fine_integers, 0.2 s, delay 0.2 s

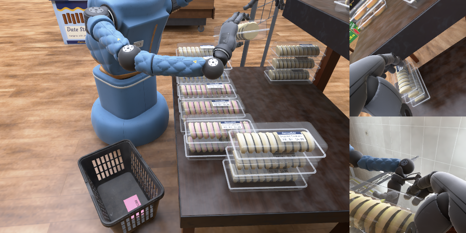R 759 -12 866, 13 98 -14, -31 18 93, 66, tips 17 5 124, 27 87 125, 6 88 125, -16 88 121. L 746 213 900, 0 0 -100, -68 -73 0, 96, tips 17 32 109, 31 -125 110, 6 -126 111, -20 -126 108. Camera 1122 -828 1144, -50 60 -62, 77 64 0
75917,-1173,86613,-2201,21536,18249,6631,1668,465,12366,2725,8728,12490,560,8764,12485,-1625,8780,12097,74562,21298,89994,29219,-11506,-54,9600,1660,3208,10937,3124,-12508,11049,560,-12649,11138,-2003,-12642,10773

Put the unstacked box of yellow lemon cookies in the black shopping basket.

73356,-10419,90097,-4473,21781,16110,5146,2014,3479,12062,2641,7394,12470,560,7760,12368,-1617,8285,12081,74572,21259,89967,29228,-11508,-67,9600,1650,3324,10904,3101,-12514,11043,560,-12651,11131,-2021,-12676,10769
